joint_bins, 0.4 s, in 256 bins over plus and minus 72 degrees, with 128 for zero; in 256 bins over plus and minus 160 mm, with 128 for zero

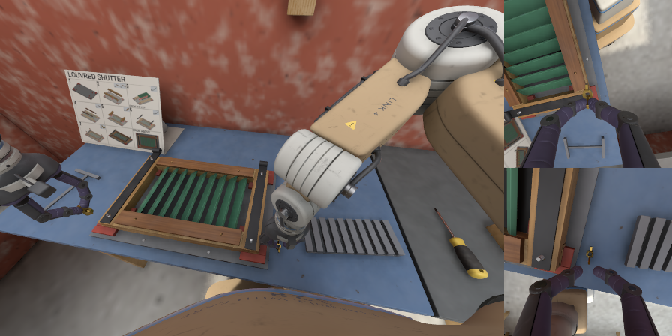R joints 107 1 -106 131 -68 2 -49, 222 -94 68, 0 0 -100, -4 -100 0, 15, tips 0 -16 145, 0 16 147. L joints 142 57 -126 127 -79 24 128, 312 358 187, 4 -3 -100, -89 46 -5, 0, tips 0 7 145, 0 -7 146. Torso joints 512. Base. Camera 97 -6 528, 64 -7 -76, -10 -99 0

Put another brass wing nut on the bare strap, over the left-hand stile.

127 128 128 129 128 127 137 27 128 129 129 128 127 129 128 128 128 128 128 128 128 0 128 128 128 128 128 128 128 128 128 128
